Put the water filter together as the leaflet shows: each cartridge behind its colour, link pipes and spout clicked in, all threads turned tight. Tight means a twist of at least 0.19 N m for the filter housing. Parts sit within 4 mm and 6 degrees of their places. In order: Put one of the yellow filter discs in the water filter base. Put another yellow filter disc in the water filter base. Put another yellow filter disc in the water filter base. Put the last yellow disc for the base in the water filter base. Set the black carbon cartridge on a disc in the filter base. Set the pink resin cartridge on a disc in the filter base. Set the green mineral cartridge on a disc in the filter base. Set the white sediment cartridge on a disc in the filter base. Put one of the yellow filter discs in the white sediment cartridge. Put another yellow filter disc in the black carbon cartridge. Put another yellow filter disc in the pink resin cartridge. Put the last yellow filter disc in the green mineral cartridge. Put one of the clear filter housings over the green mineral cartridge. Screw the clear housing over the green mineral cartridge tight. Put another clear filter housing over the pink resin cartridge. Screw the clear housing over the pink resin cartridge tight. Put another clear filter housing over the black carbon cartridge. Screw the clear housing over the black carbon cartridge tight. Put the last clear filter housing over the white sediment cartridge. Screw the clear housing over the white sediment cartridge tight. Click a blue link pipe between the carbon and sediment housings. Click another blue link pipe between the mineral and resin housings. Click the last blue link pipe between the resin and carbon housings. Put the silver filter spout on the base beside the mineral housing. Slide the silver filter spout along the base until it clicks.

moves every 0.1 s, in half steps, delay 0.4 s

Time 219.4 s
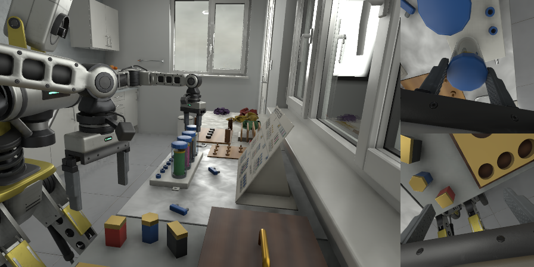C514 R454564371500600500457500410110e404497320 L492572547500600500436500577058e422516564

L502502501500526500500
hold
hold
L502502501500498500511
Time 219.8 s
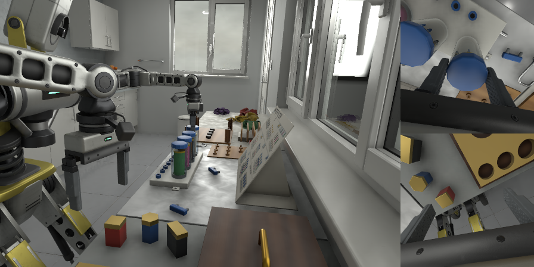C514 R454564371500600500457500410110e404497320 L492572548500600500500500600058e422517565

hold
hold
hold
L501500498500492500500
